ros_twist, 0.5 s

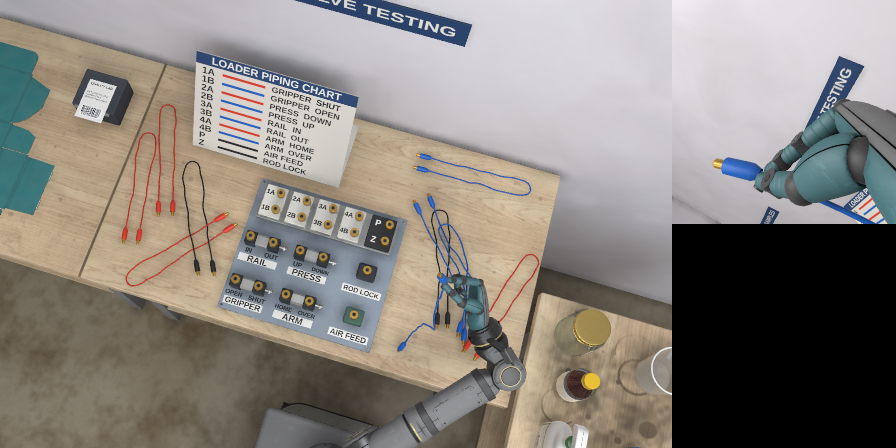R 454 -110 593, 0 88 48, 100 0 0, 0, tips 16 31 105, 15 44 106, 5 38 52. Base. Camera 102 19 1957, 28 7 -96, 29 -96 2

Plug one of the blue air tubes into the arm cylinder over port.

twist: {linear: {x: 0.000, y: 0.000, z: 0.000}, angular: {x: 0.00, y: 0.00, z: 0.00}}
gripper: {position: 0.000}
thumb: {thumb_x: 0.000, thumb_y: 0.000, thumb_z: 0.000}
index: {index_x: 0.000, index_y: 0.000, index_z: 0.000}
middle: {middle_x: 0.000, middle_y: 0.000, middle_z: 0.000}
cmd_vel: {linear: {x: 0.000, y: 0.000}, angular: {z: 0.000}}
